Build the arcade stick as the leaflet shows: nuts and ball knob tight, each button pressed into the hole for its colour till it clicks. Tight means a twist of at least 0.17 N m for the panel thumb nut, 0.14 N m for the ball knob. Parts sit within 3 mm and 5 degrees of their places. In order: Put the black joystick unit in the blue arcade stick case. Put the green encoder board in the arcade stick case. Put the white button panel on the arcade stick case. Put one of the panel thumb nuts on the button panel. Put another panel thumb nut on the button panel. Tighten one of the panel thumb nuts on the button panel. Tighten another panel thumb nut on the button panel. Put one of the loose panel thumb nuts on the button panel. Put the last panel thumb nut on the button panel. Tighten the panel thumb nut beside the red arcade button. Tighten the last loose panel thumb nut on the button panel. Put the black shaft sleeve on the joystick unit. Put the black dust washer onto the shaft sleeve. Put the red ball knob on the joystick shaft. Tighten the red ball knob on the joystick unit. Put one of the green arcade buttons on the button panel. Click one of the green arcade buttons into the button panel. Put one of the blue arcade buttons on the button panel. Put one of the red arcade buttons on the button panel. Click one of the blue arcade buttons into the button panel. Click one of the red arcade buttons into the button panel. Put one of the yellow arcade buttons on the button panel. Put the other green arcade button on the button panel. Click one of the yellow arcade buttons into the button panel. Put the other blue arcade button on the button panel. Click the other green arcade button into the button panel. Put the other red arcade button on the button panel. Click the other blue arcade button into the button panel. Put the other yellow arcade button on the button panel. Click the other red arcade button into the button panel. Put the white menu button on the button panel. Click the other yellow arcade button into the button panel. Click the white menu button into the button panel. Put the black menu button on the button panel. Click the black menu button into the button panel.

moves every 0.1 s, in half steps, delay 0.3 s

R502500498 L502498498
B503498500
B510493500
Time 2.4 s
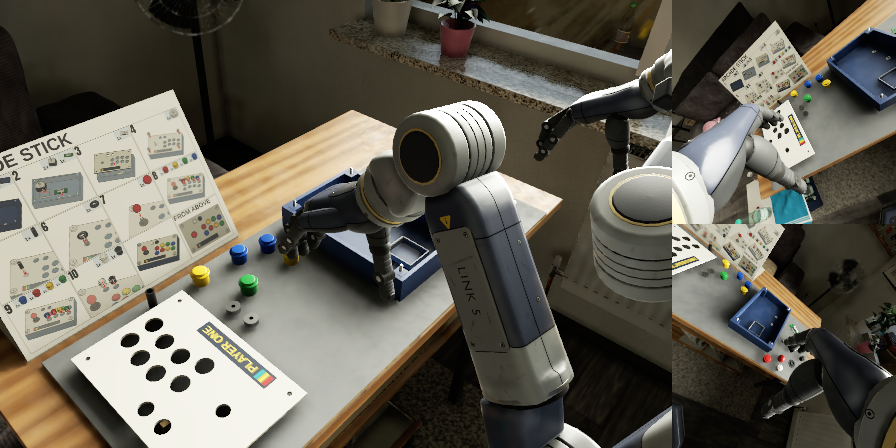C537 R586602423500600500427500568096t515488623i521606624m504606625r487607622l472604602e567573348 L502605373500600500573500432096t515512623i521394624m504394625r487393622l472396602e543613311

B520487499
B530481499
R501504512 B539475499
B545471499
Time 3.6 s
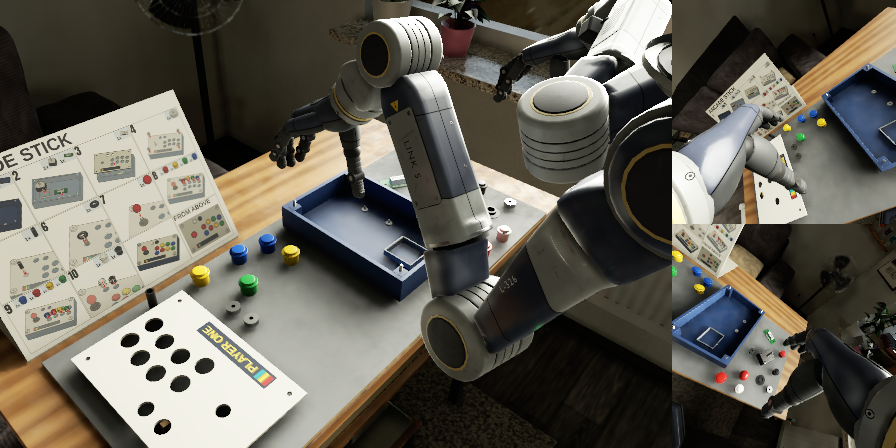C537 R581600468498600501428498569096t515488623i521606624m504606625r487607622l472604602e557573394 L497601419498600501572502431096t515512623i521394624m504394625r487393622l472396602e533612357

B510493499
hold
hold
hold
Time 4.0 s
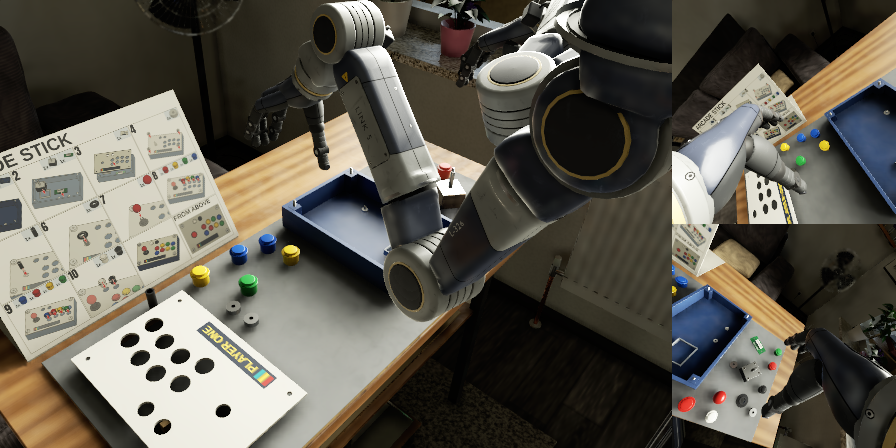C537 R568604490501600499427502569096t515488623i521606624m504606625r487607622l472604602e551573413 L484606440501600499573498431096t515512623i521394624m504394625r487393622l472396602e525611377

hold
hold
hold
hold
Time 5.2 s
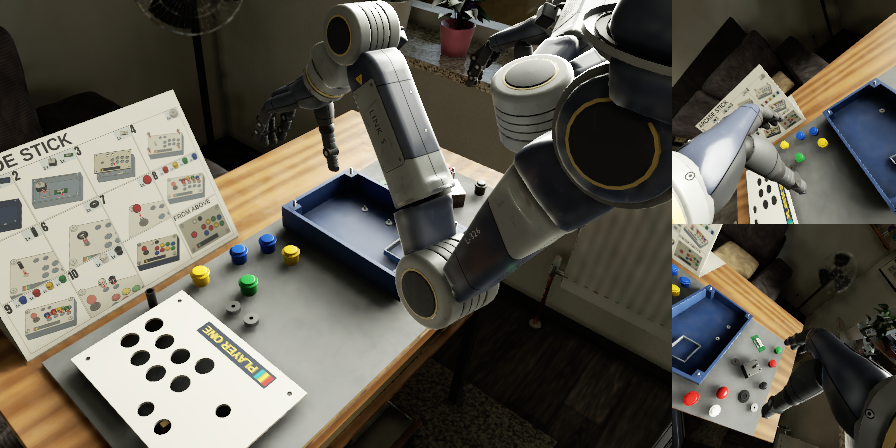C537 R572603486500600500428500569096t515488623i521606624m504606625r487607622l472604602e552573412 L487605437500600500572500431096t515512623i521394624m504394625r487393622l472396602e526612377

R498548504e501540492 L498546504e514550484
R498536504e498534496 L497536504e507546491
R498520504e496522498 L497520504e504534498
hold
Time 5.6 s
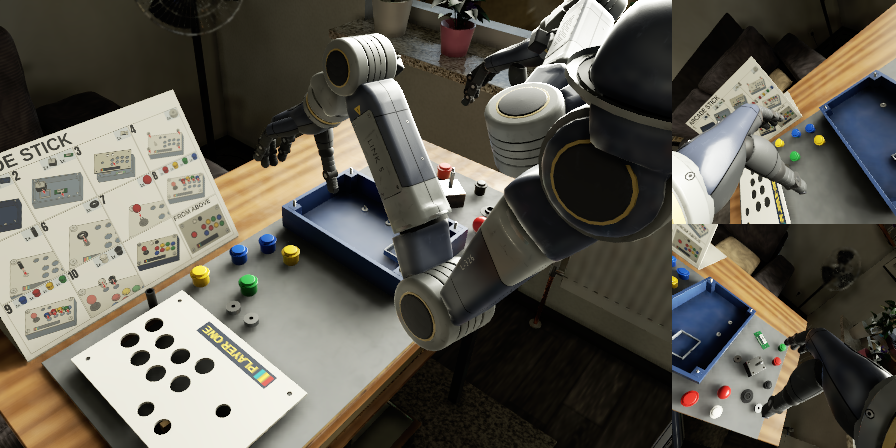C537 R572613486500600500428500569096t515488623i521606624m504606625r487607622l472604602e552582412 L487615436500600500572500431096t515512623i521394624m504394625r487393622l472396602e527620376

R498504504
hold
hold
hold
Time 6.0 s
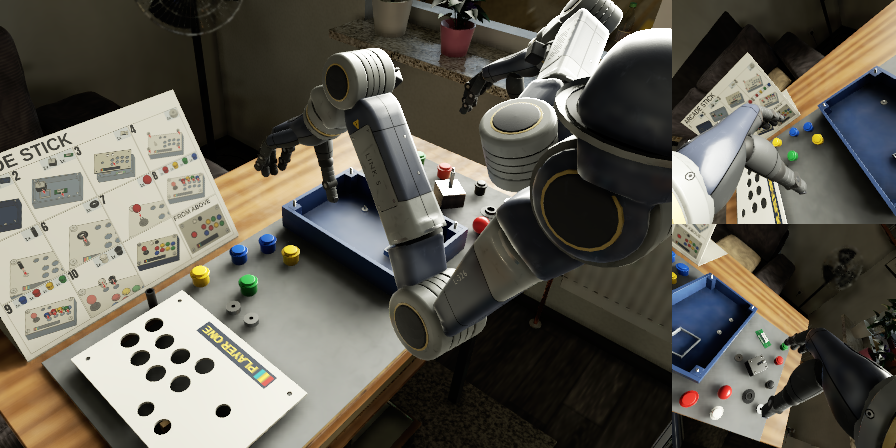C537 R572616486500600500428500569096t515488623i521606624m504606625r487607622l472604602e552587412 L487618437500600500572500431096t515512623i521394624m504394625r487393622l472396602e526626377

hold
Ri501500500r500487501l500497502
Ri502500500m501500500r500460494l502476507
Ri502500500m502500500r502439468l506444494
Rm502500500r503450451l507440465
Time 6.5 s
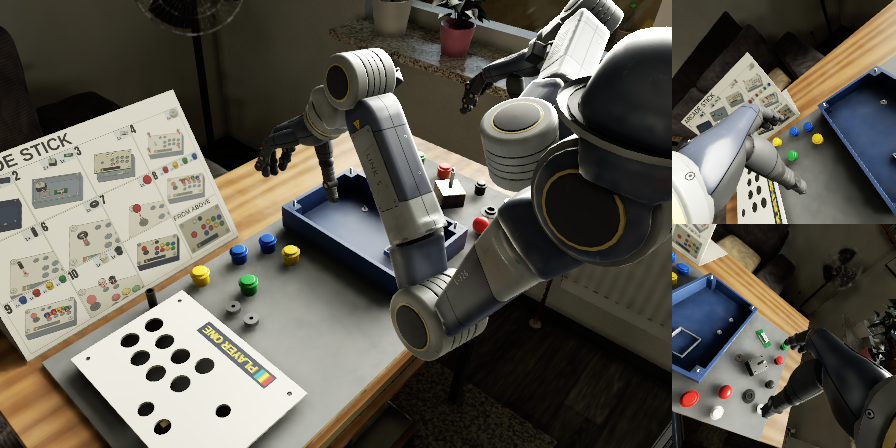C537 R572616486500600500428500569096t515488623i521606624m504606625r487607622l472604602e552587413 L487618436500600500572500431096t515512623i521394624m504394625r487393622l472396602e526626377

Rr502477458l504464454
Rr501496479l501492468
Rl500501486
Rr500500494
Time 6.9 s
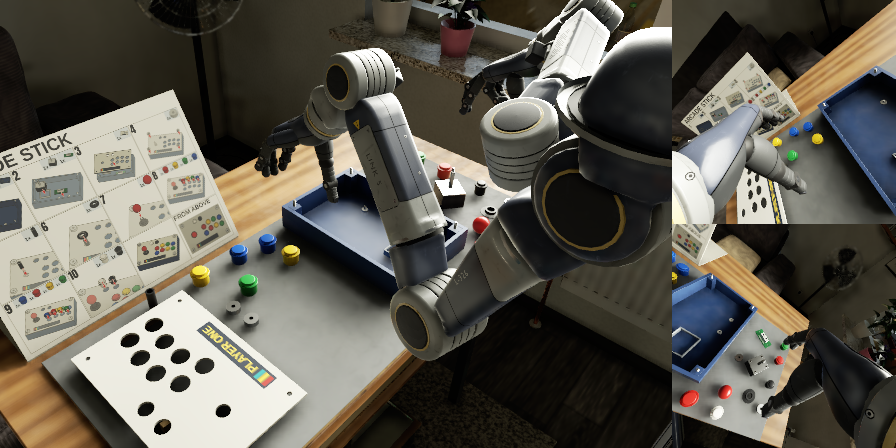C537 R572616486500600500428500569096t515488623i523606624m506606625r489544591l477547595e552587413 L487618436500600500572500431096t515512623i521394624m504394625r487393622l472396602e526626377

Rl501500497 Lm500503500
Li498500500m500520498r500513502l500503502
Li496500500m500547483r500540494l502524507
Li495500500m502555459r502561468l506556494
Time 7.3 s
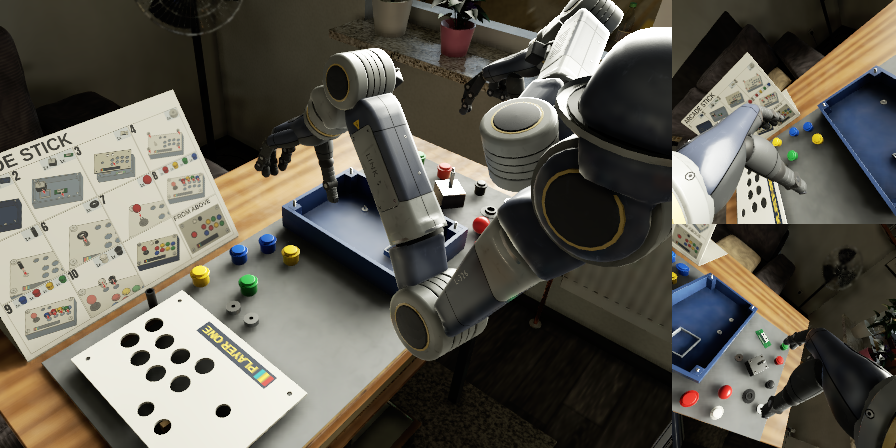C537 R572616486500600500428500569096t515488623i523606624m506606625r490540568l478539561e552587413 L487618436500600500572500431096t515512623i521394624m504394625r487393622l472396602e526626377

Lm502538455r503550450l507560465
Li498500500m502514468r502523458l504536454
Lr501504479l501508468
Ll500499486
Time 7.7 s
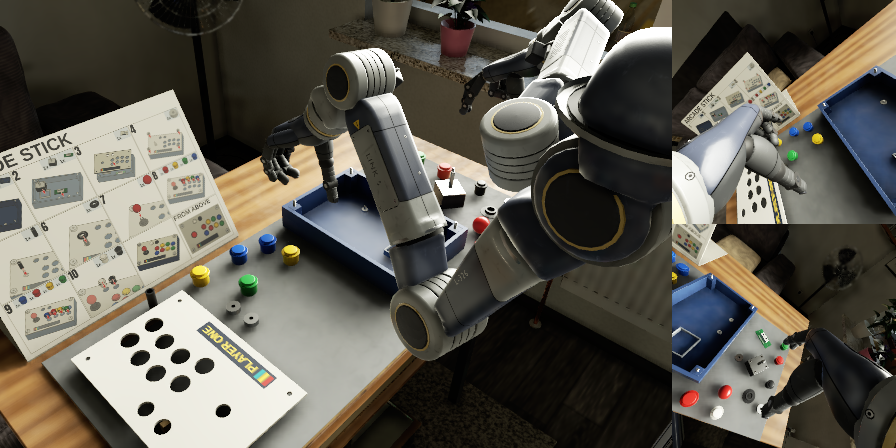C537 R572616486500600500428500569096t515488623i523606624m506606625r490540566l479539560e552587413 L487618436500600500572500431079t515512623i517394624m504442606r487437613l474426609e526626377

Rt500502501i500497501m500498500 L497504504t500499500i500502500r500500494
R495510507500494500500t500510501i500487501m500490500 L490508497500506500500t500490501i500510501l501500497
R491518511500486500500t500511501i500486501m500488500 L480514484500516500500t500489503i500511503m500500499
R488524518500478500500t500514501i501489500m500488500 L470520471500526500500t500496501i500503501m500501500
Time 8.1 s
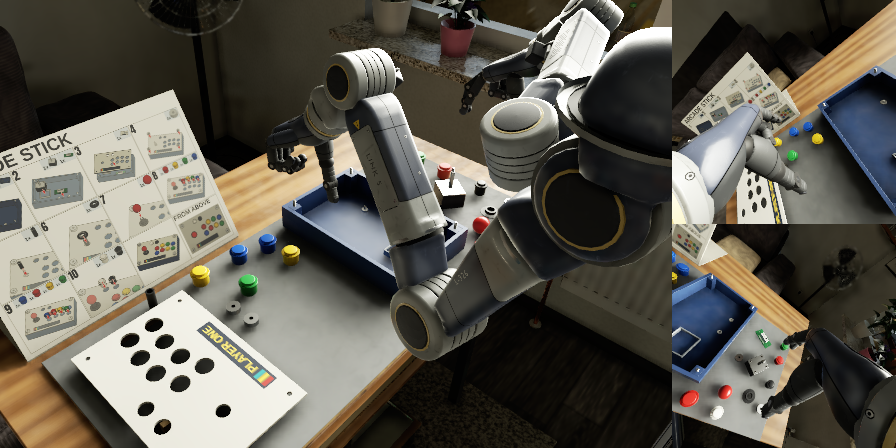C537 R572616486500600500428500569096t515488623i523606624m506606625r490540566l479539560e552587413 L487618436500600500572500431072t515512623i515395624m506456575r490460571l478461563e526626377

R485530522500470500500t500506501i501501500m500498500 L463524462500532500500t500494501i500507501
R483532522500466500500t500515501i500494501m500493500r500501498l500500499 L461528456500534500500t501477501i501524500m500500498r500499498l500500498
R483534522500468500500t500503500i500496500m500495500r500501500l500501500 L459528457500536500500t501460497i502540496m500500497r500500497l500500497
R485534522500468500500t500500499i500498499l500500501e504512534 L460528454500536500500t499505498i499492498m500500501r500500501l500500501
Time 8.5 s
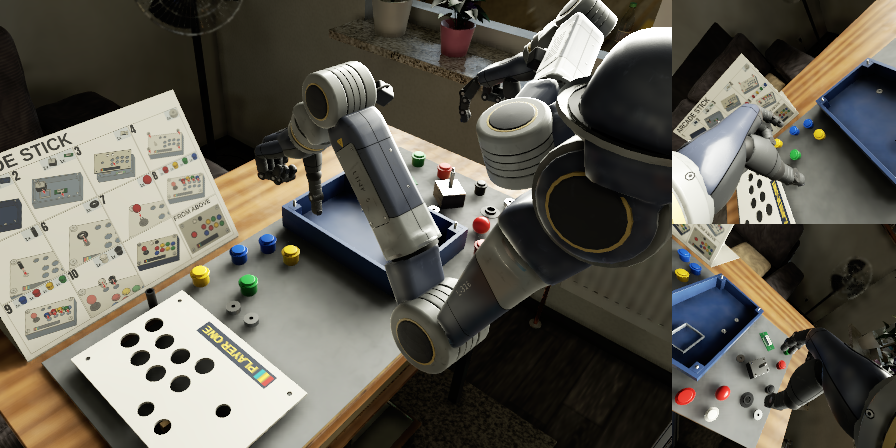C537 R571619488500600500421499562078t515500624i523591626m506594625r490540566l479539560e552589416 L484621432500600500564500423058t515503625i515404626m506456574r490460566l479461560e526627373

R485534522498468500500t500497499i500499499m500498500r500500501l500500501 L460528454500536500500t499515498i499482499m500500502r500500502l500500502
R485534522498468500500t501514499i499494500m500491499r500500499l500500499 L459528457500536500500t500525499i499474500
R487534522500468500500t500499500i500499500m500499500r500499500l500500499 L459528457500536500500t500510499
R485536522500468500500t500497500 L461530456500536500500t500505500
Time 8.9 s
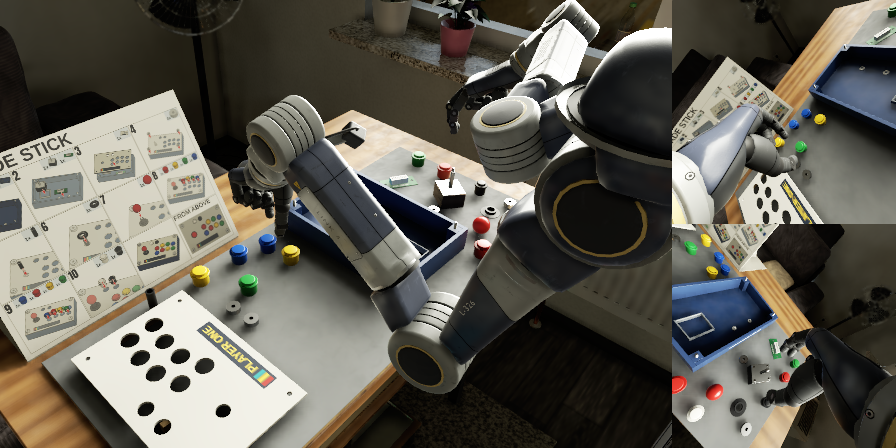C537 R567626492500600500407500536067t515507625i524588625m506588625r490541566l479539560e553593425 L475627420500600500538500408030t515485625i516422626m506457573r490460565l479461559e525628368

R487536522500468500500t499493500r500500501 L458528455500536500500
R487536522500468500500 L458528455500536500500
R486538520500468500500e512514519 L459530457500536500500
R488534518500470500500 L459530457500534500500
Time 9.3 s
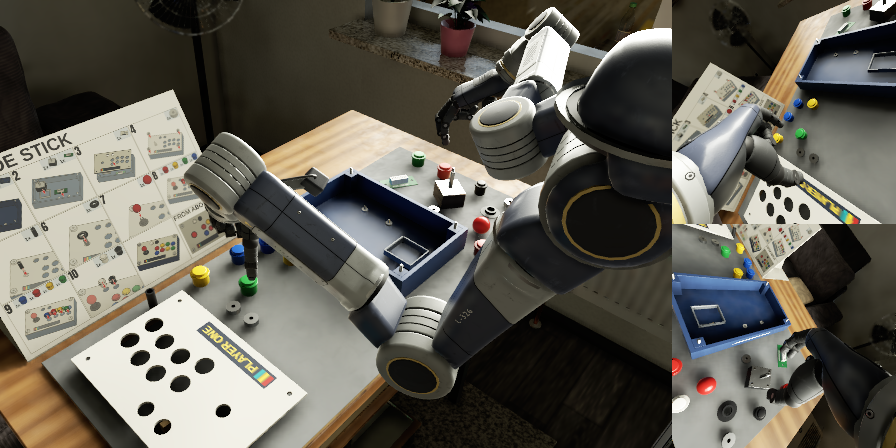C537 R563633496500600500401500512064t515508625i524586625m506586625r490540566l478539559e555597433 L467633410500600500511500401055t515501624i515406626m506457574r490460566l478461560e520628365

R492528513500476500500 L458530455500534500500
R495526509498486500500 L459530457500536500500
R499526506498494500500 L459530457500536500500
R501522506 L459530457500536500500
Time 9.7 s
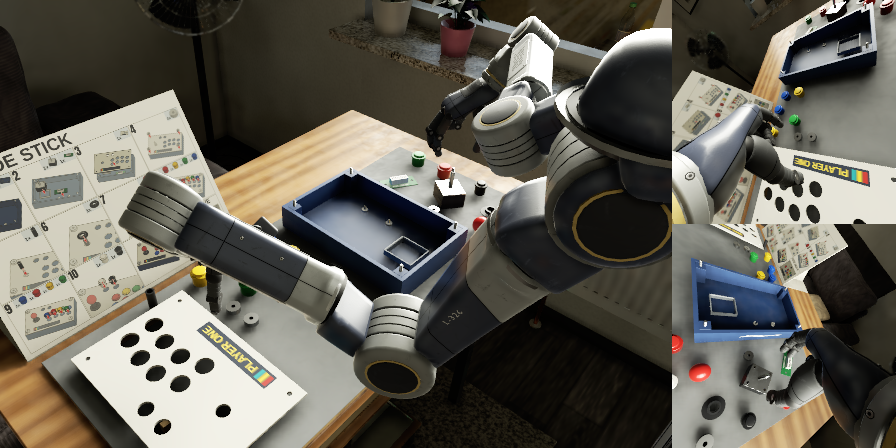C537 R561640499501600500401501489065t515507625i524587625m506587625r490540566l478539559e558600439 L459638399500600500484500401055t515501625i515405626m506457574r490460566l478461560e513624363

R499516506 L457532457500536500500
L457532457498536500500e475482457
L457534459500534500500e474482455
R498506504 L459534465500530500500
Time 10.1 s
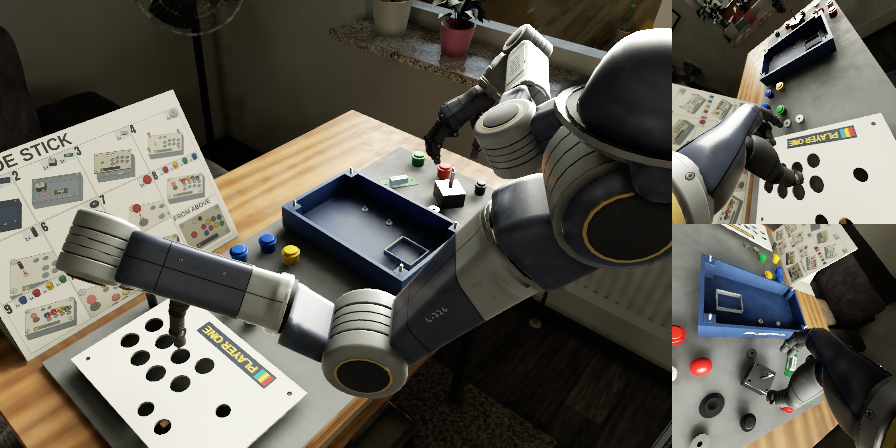C537 R561644499500600500401500484065t515507625i524587625m506587625r490540567l478539559e560602441 L451644388500600500458500409055t515501625i515405626m506457574r490460566l478461560e503619359

L467532474500526502500
R501506506500500500500 L476530487500518502500
L486528498500508500500
L490524503
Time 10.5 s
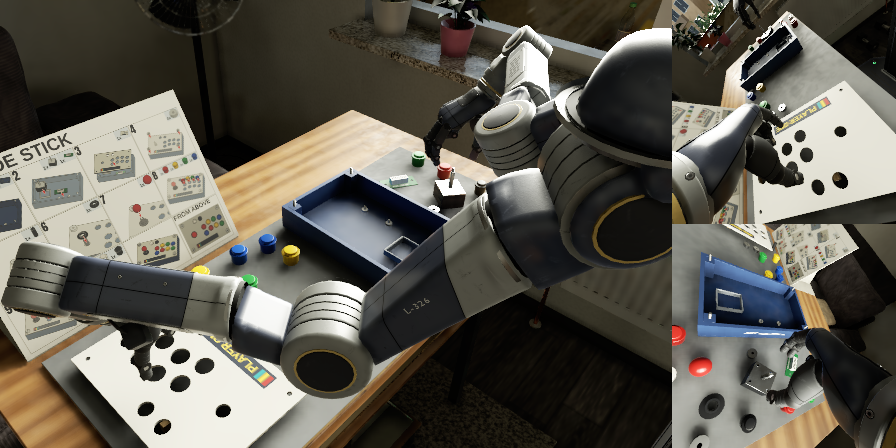C537 R561645499500600500401500484065t515507625i524587625m506587625r490540567l478539559e560602441 L443651379500600500437500423055t515501625i515405626m506457574r490460566l478461560e493611354

R499504506 L490518503
hold
hold
L491506505
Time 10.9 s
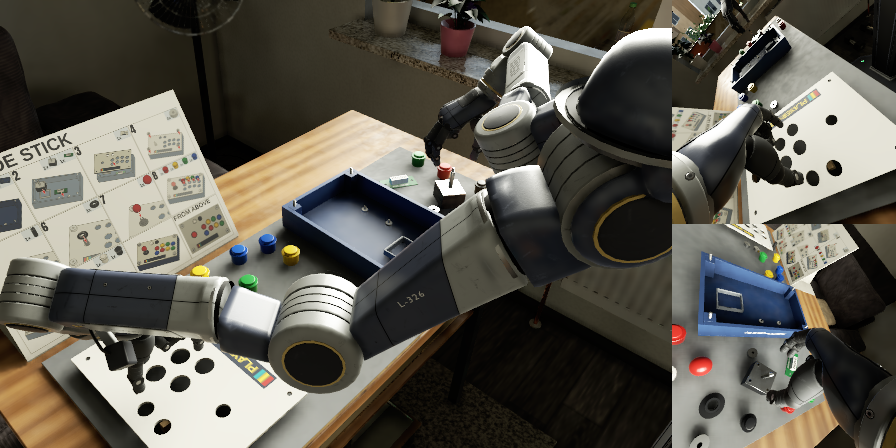C537 R561645499500600500401500484065t515507625i524587625m506587625r490540567l478539559e560602440 L442655377500600500432500426055t515501625i515405626m506457574r490460566l478461560e490607353

hold
L491506505500502500500
hold
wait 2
R499506508
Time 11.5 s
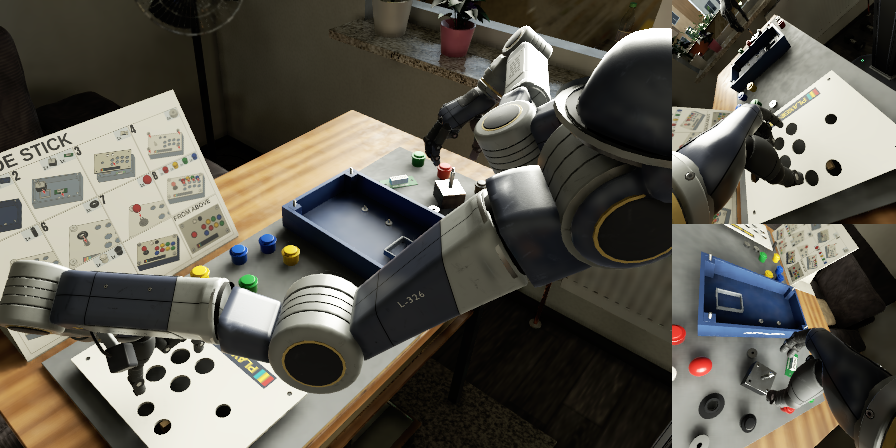C537 R561645499500600500401500484065t515507625i524587625m506587625r490540567l478539559e560602440 L442656377500600500432500427055t515501625i515405626m506457574r490460566l478461560e490607353

R499508510 L491506507
R499508510 L489506507
hold
L491506505
R499506506
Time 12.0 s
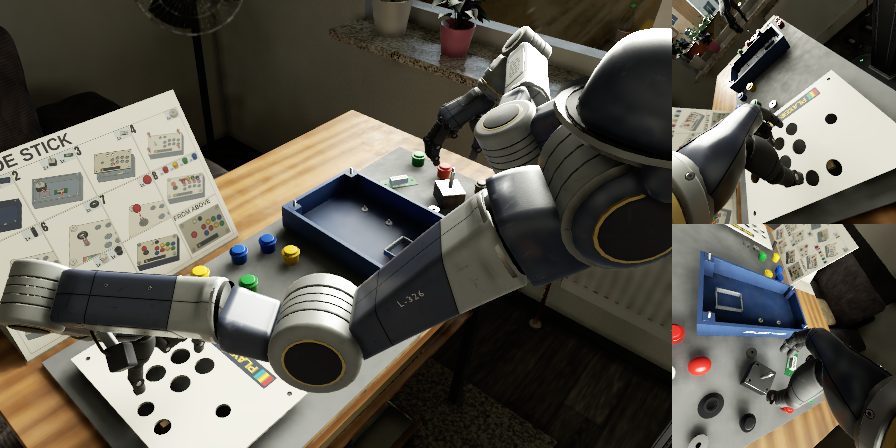C537 R561645500500600500401500484065t515507625i524587625m506587625r490540567l478539559e560602441 L442656378500600500432500427055t515501625i515405626m506457574r490460566l478461560e490607353

hold
R498512504
R500526502
R502540500498498502500
R502546502e508514479
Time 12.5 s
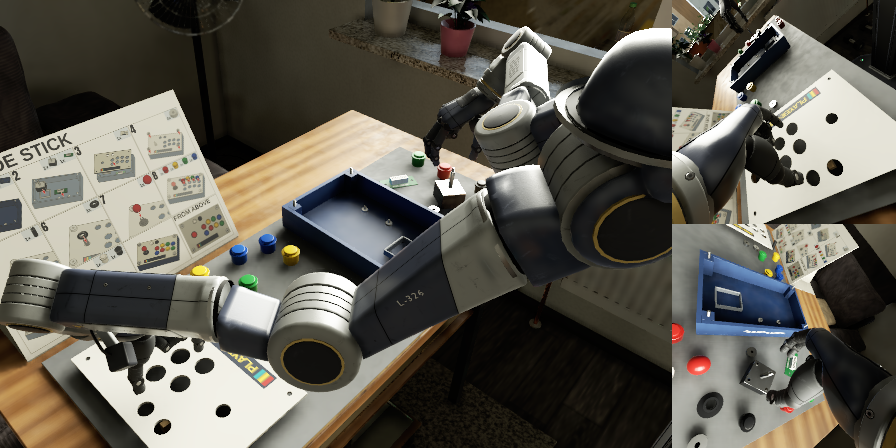C537 R561645500500600500401500484065t515507625i524587625m506587625r490540567l478539559e560602441 L442656378500600500432500427055t515501625i515405626m506457574r490460566l478461560e490607353

R501546506500500500500e506512479
R499544506
R499544506
R499546506
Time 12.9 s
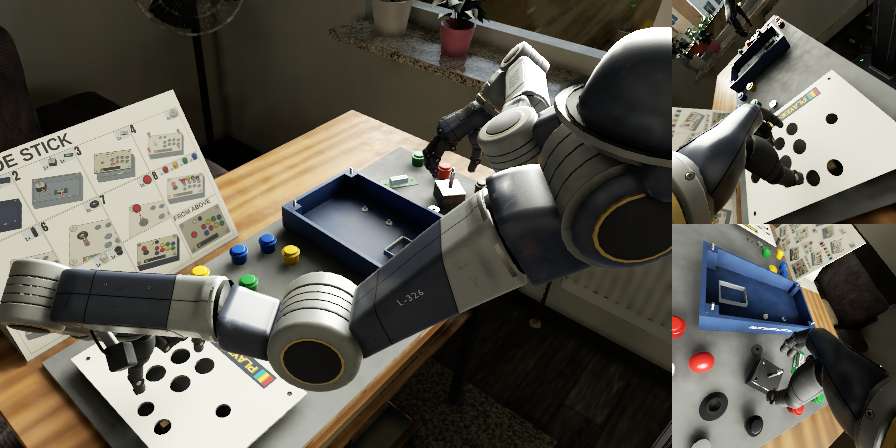C537 R561653499499600500401499483065t515507625i524587625m506587625r490540567l478539559e562604440 L442656378500600500432500427055t515501625i515405626m506457574r490460566l478461560e490607353

R501542506
R501530506
R499520506t500506500i500493500m500493500
R498512504500502500500t500512500i500488500m500488500
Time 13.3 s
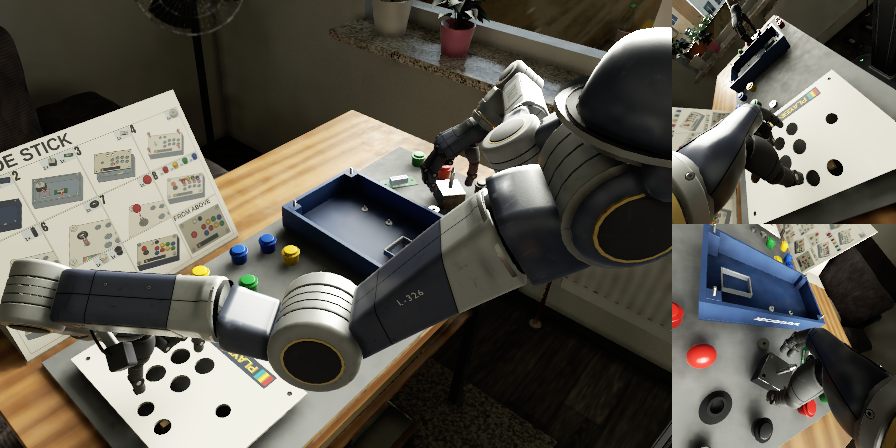C537 R561662499500600500401500483065t515507625i524587625m506587625r490540567l478539559e564607440 L442656378500600500432500427055t515501625i515405626m506457574r490460566l478461560e490607353

R498508504
Rt500506499i500497500m500498499r500500499
Rt501516497i499493499m500494498r500500497l501500498
R499506506t502527494i499488498m500488497
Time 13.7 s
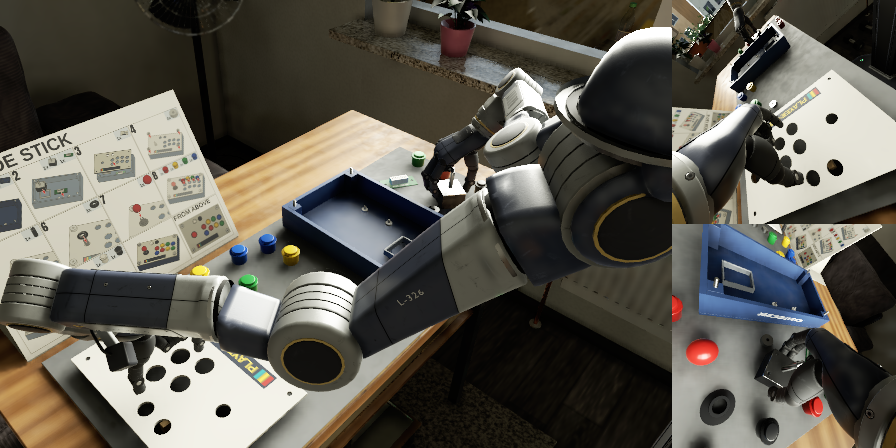C537 R561665499500600500401500483053t515512625i524580625m506580625r490540567l478539559e565608439 L442656378500600500432500427055t515501625i515405626m506457574r490460566l478461560e490607353

Rt503529492i499485497m500486496r500500497l501501497
Rt503531492i498483497m500484496r500500497
Ri498482497m499483496r500500497l500500498
Rr500500497l500500498
R499504506r500500497l500500498
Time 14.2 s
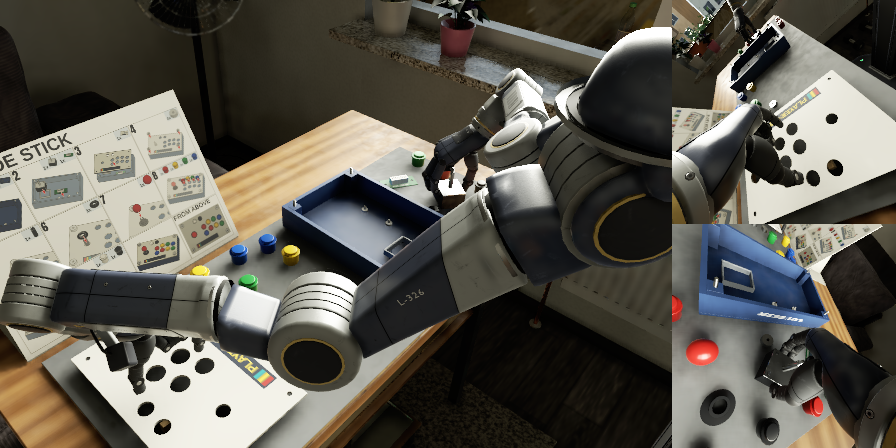C537 R561665499500600500401500484045t515517624i524577625m506577625r490540564l479540557e565608439 L442656378500600500432500427055t515501625i515405626m506457574r490460566l478461560e490607353

R499500506
R499492506t503532491i499484496m500485495r500501497l500501498
R499482506e490494483
R498476504498498500500e488492485
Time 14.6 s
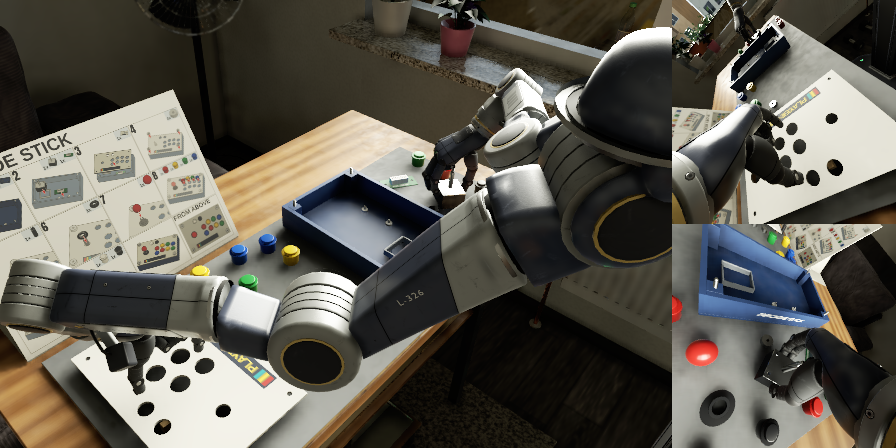C537 R561665499500600500401500484044t515517624i523576626m506576625r490540560l479540554e565608439 L442656378500600500432500427055t515501625i515405626m506457574r490460566l478461560e490607353

R498474504r500501499l500501499e492494485
R499476506e494496483
R499476506e492496483
R499480506r499501499e494496483
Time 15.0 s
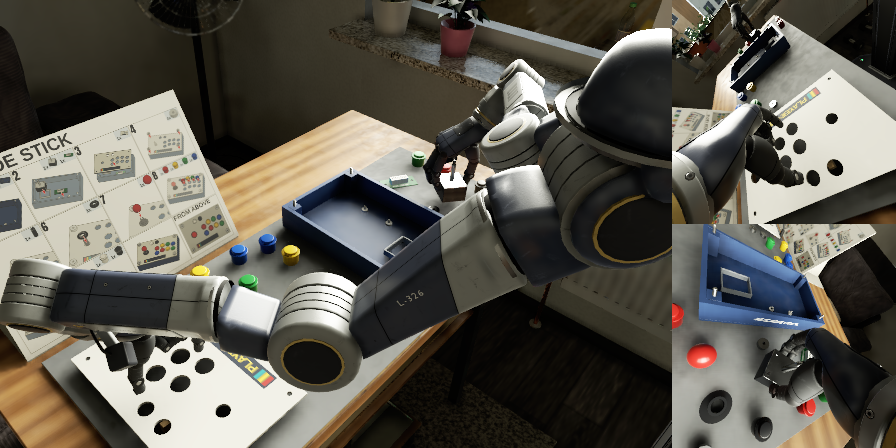C537 R561659499500600500401500483044t515517624i524576625m506576625r490541557l478541552e564607440 L442656378500600500432500427055t515501625i515405626m506457574r490460566l478461560e490607353

Re496500482
hold
hold
hold
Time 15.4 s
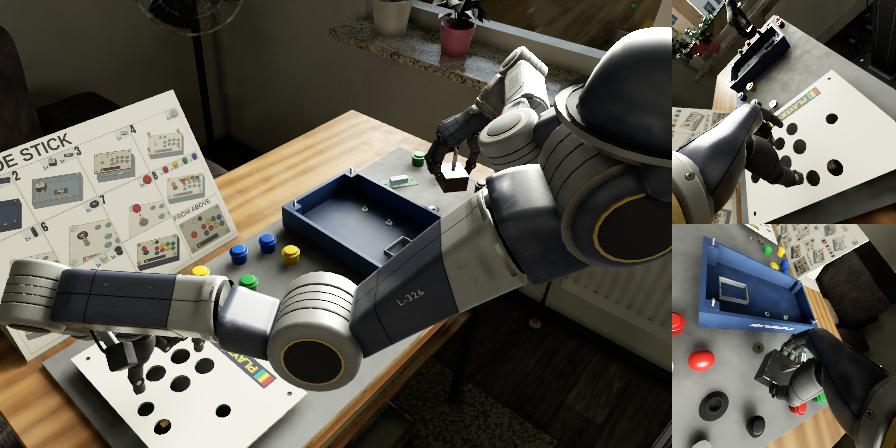C537 R561654499500600500401500483044t515517624i524576625m506576625r490542557l478542551e562605440 L442656378500600500432500427055t515501625i515405626m506457574r490460566l478461560e490607353

R488490487500492500500
R476478467500484500500
R463476446500478500500
R453480431498472500500e493500422
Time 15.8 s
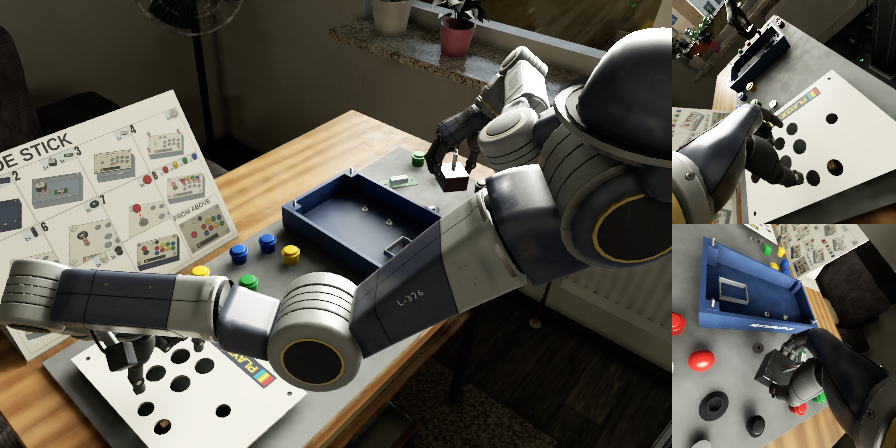C537 R561654499500600500402500482044t515517624i524576625m506576625r490542556l478542551e562605440 L442656378500600500432500427055t515501625i515405626m506457574r490460566l478461560e490607353

R448488424498468500500e496500416
R446494422498468500500e503502411
R448498422498470500500e509504410
R448502422498470500500e515504410
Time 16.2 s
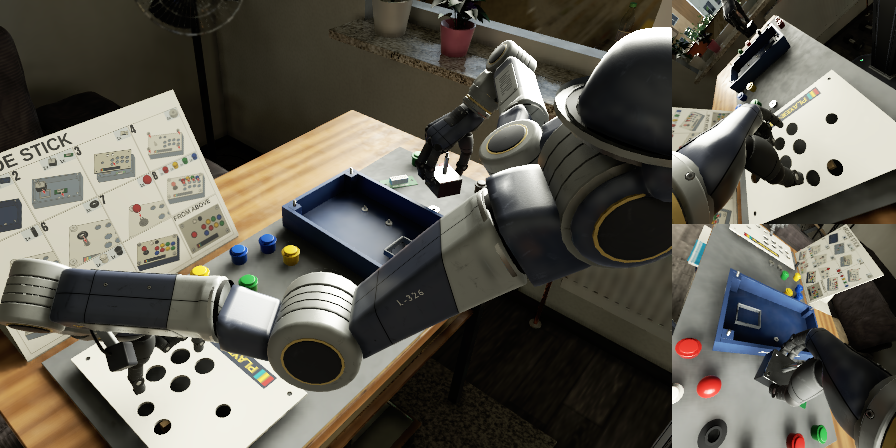C537 R552648484500600500407500464044t515517624i524576625m506576625r490542556l478542551e561604430 L442656378500600500432500427055t515501625i515405626m506457574r490460566l478461560e490607353

R448512424498470500500e521504411
R449520428498470500500e526504416
R459530443498474500500e528508430
R469538463500480500500e528512444
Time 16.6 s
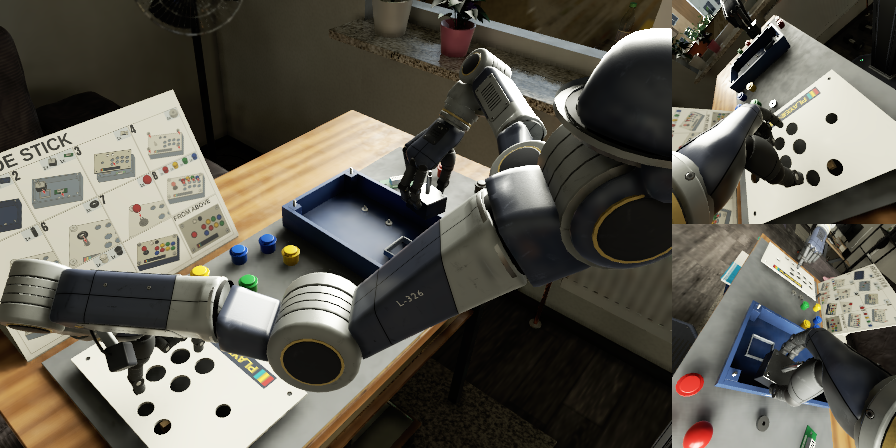C537 R541647466500600500418500443044t515517624i524576625m506576625r490542556l478542551e561604416 L442656378500600500432500427055t515501625i515405626m506457574r490460566l478461560e490607353

R484538484500488500500
R492530499
R496520502
R497514504
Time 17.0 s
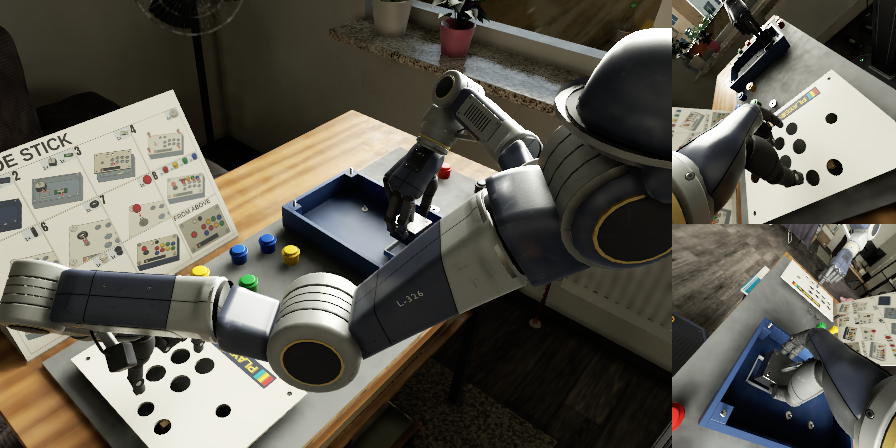C537 R534654453500600500430500429044t515517624i524576625m506576625r490542556l478542551e564606408 L442656378500600500432500427055t515501625i515405626m506457574r490460566l478461560e490607353

hold
hold
R497504504
hold
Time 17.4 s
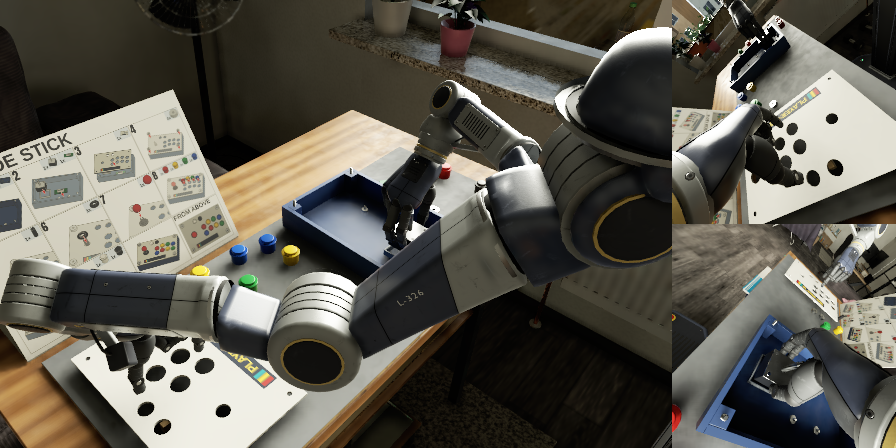C537 R534657453500600500430500429044t515517624i524576625m506576625r490542556l478542551e566607408 L442656378500600500432500427055t515501625i515405626m506457574r490460566l478461560e490607353

hold
hold
hold
R494502503
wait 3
R495510505498496500500
R494516503
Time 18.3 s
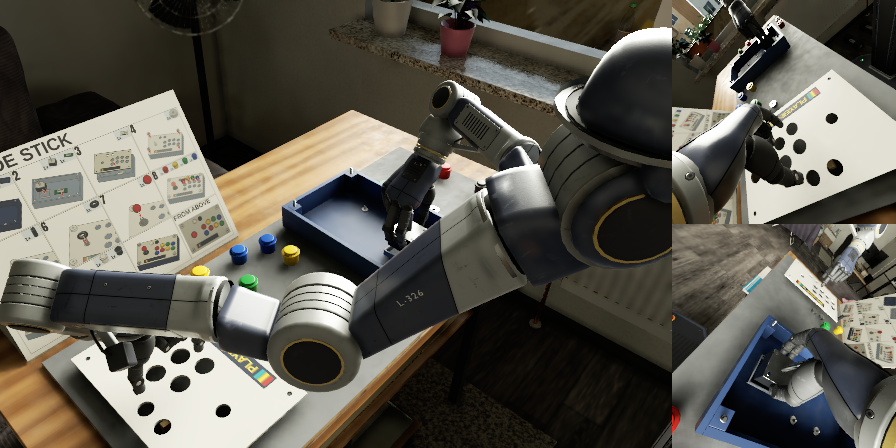C537 R533657453500600500430500429044t515517624i524576625m506576625r490542556l478542551e566607408 L442656378500600500432500427055t515501625i515405626m506457574r490460566l478461560e490607353

R494516503500498500500
R497514504
R497512504
R497514504
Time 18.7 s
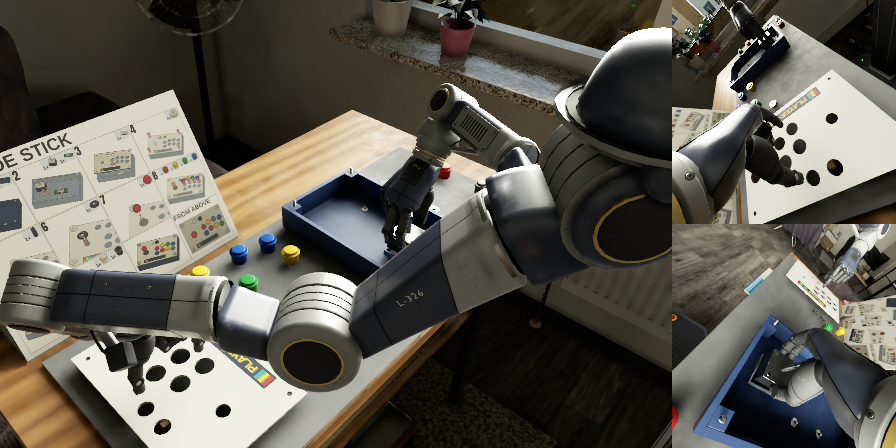C537 R533659453500600500431500427044t515517624i524576625m506576625r490542556l478542551e566608408 L442656378500600500432500427055t515501625i515405626m506457574r490460566l478461560e490607353

R497514504
R497514504
hold
hold
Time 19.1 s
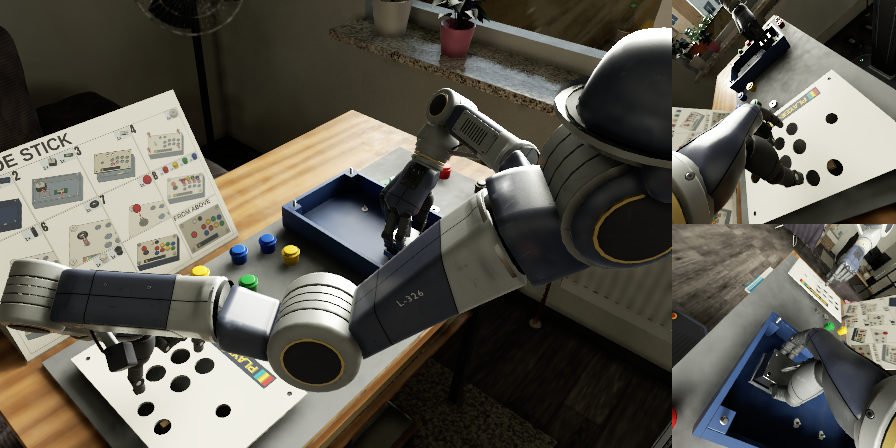C537 R533661453500600500431500427044t515517624i524576625m506576625r490542556l478542551e567608408 L442656378500600500432500427055t515501625i515405626m506457574r490460566l478461560e490607353

hold
R495510505
R495516505t501525494i499488498m500489497r500501500
Rt500509499i500496499m500496499
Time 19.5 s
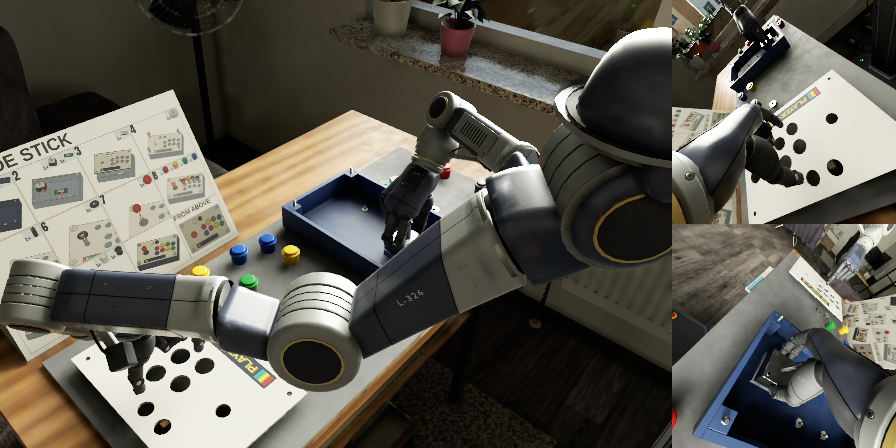C537 R533662453500600500431500427044t515516624i524575625m506575625r490542556l478542551e567609408 L442656378500600500432500427055t515501625i515405626m506457574r490460566l478461560e490607353

Rt500499500i500501500m500501500r500499500
R497504504t500498500i500502500m500502500r500499500
Rt500497500i500503500m500503500
Rt500497500i500504500m500504500
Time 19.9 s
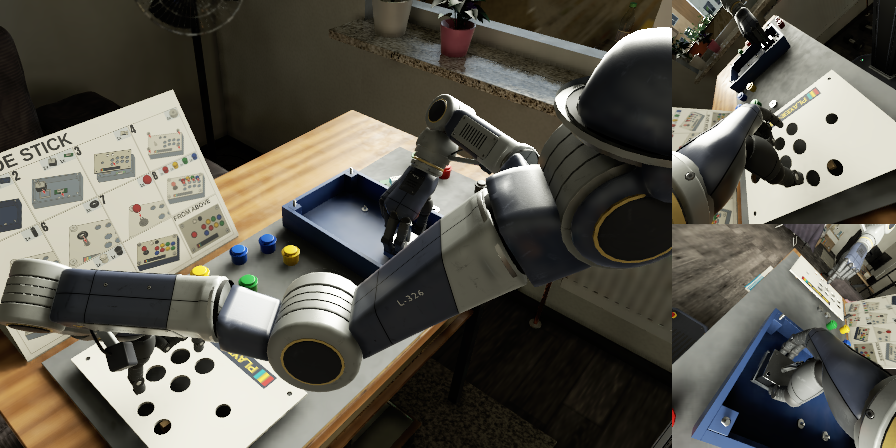C537 R533663453500600500431500427046t515515624i524576625m506576625r490543556l478542551e567609409 L442656378500600500432500427055t515501625i515405626m506457574r490460566l478461560e490607353

R497504504t500494500i500506500m500506500r500500503l501498502
Rt500496500r500499504l500499502
Rt500499500r500499507l500498505
Rl500500504
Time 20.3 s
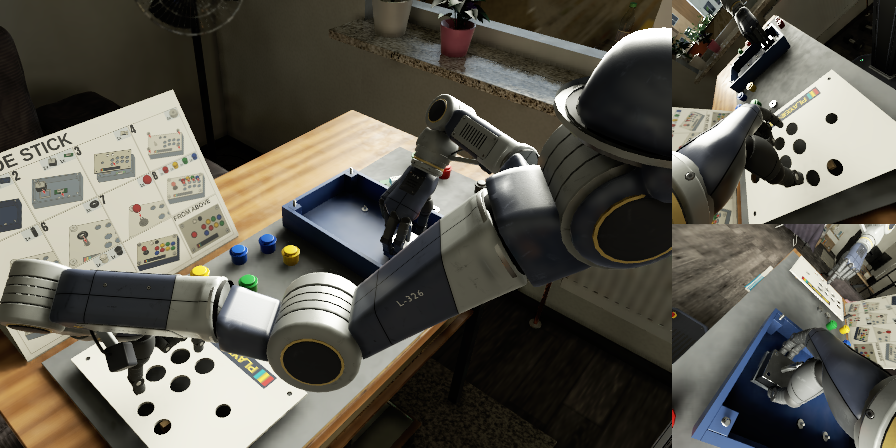C537 R533663453500600500431500427054t515512625i524580625m506580625r490542556l478542551e567609408 L442656378500600500432500427055t515501625i515405626m506457574r490460566l478461560e490607353

R495500505r500500504l501500502
R497476504r500500502l501500502e503490461
R497448504r500500502l500500502e497482460
R496424502e495478462
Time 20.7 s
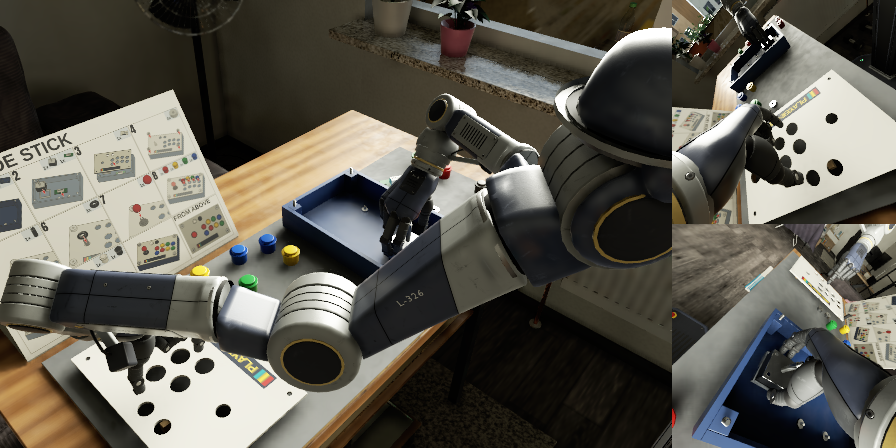C537 R533663453500600500431500427060t515509625i524584625m506584625r490540563l478540556e567609408 L442656378500600500432500427055t515501625i515405626m506457574r490460566l478461560e490607353

R497414506498502500500t500504500i500495500m500496500l500499502e492474465
R498438518498516500500t500512500i500487500m500488500
R498472532498530498500m500488500
R499494542500536498500t500511500i499493500m500490500
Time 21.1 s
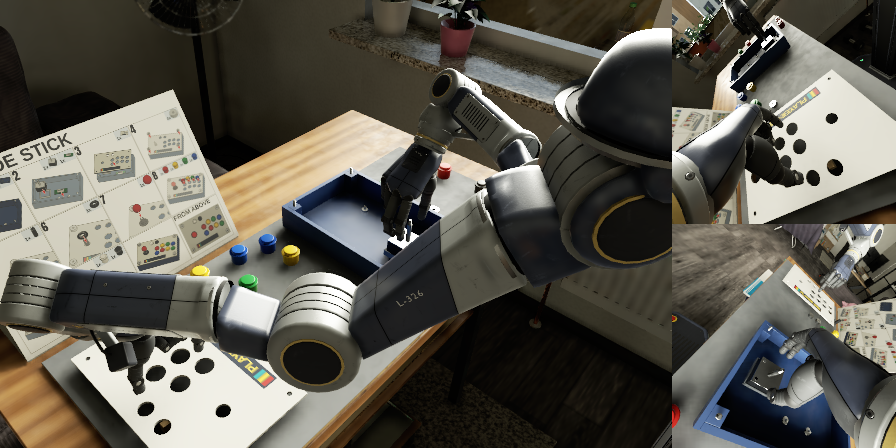C537 R533649453500600500431500427059t515510625i524584625m506584625r490541566l478540558e564605408 L442656378500600500432500427055t515501625i515405626m506457574r490460566l478461560e490607353

R499502544500536500500t500503500i499495500
R499504544500536500500t500503500i500497500m500497500e501490474
R499506544500536500500t500502499e501488472
R499506544500538500500t500512497i500495499m500494498r500500498l501501498e503490471
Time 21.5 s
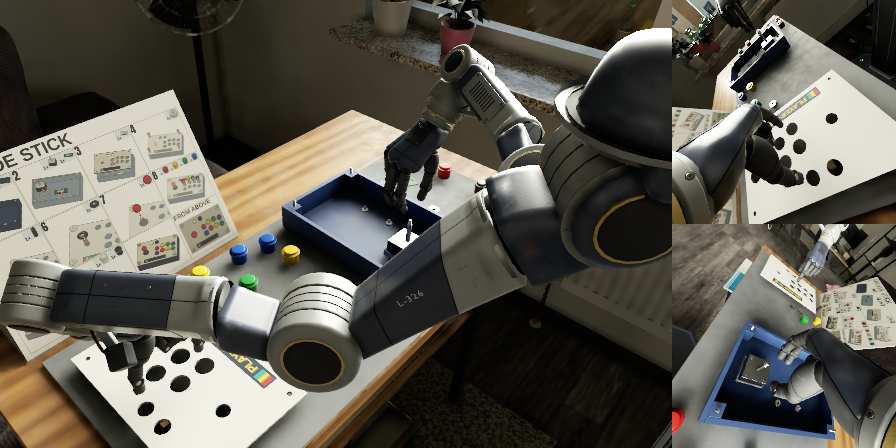C537 R533642459500600500417500444033t515522625i524571625m506570625r490541566l478539560e561601408 L442656378500600500432500427055t515501625i515405626m506457574r490460566l478461560e490607353

R499508544500538500500t500503500i500499500m500499500r500499500l501500500e503492471
R499508544500536500500t500508498i499496499m500496499r500500498l500500499e503492471
R499508544500536500500t500495501i500502500m500503501r500500501l500500501e503490471
R499510544500538500500i500502501e502490469
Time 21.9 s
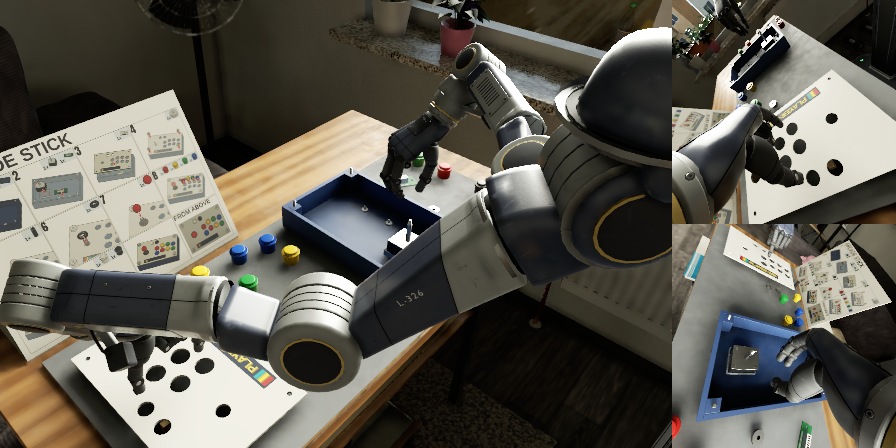C537 R534642468500600500405500470022t515529623i524566625m506566624r490540565l479539559e559599410 L442656378500600500432500427055t515501625i515405626m506457574r490460566l478461560e490607353

R501510544500538500500e502490469
R501510544500536500500e502490469
R499510544502536500500e502490469
R499510544500536500500e500488470
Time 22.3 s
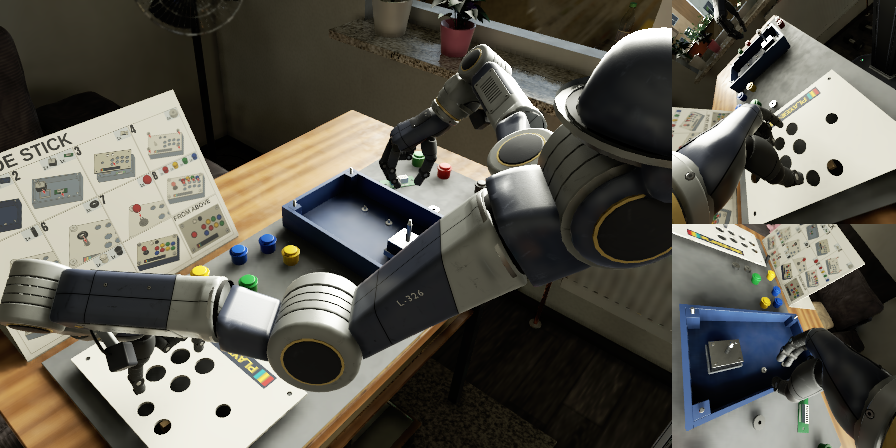C537 R534643475499600499400499494025t515527624i523567625m506567625r490540566l479539559e557597411 L442656378500600500432500427055t515501625i515405626m506457574r490460566l478461560e490607353

R499512542500538500500e500486470
R499512544500538500500
R499512542500536500500
R499512542500536500500
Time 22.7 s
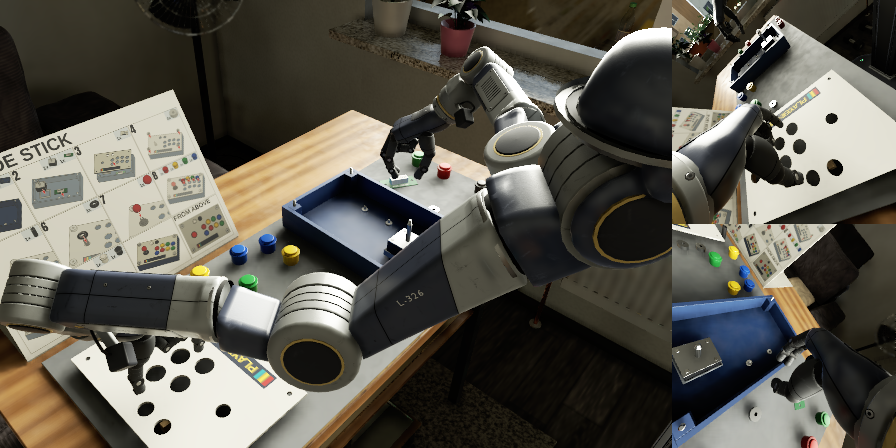C537 R535645485499600500403499526028t515525624i524568626m506568625r490540566l479539559e556595411 L442656378500600500432500427055t515501625i515405626m506457574r490460566l478461560e490607353

R499512544500536500500
R499514544500536498500
R499514542500538498500e497480472
R499514542502538500500e495476472
